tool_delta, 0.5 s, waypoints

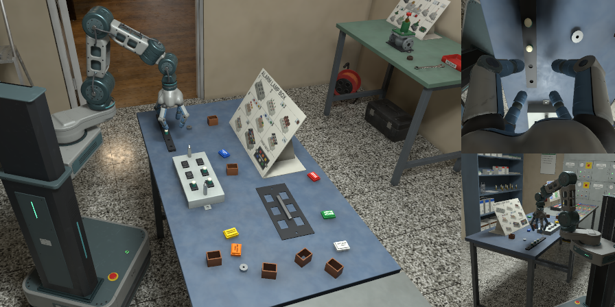R -218 942 1476, 0 100 0, 90 0 -44, 72, tips 0 -45 157, 45 0 157, 0 45 157, -45 0 157. Base. Camera 1045, 2 60 80, 100 -3 0

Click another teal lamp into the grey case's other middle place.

R527460540500500500500t500500500i500500499m500500500r500500500 B500500500
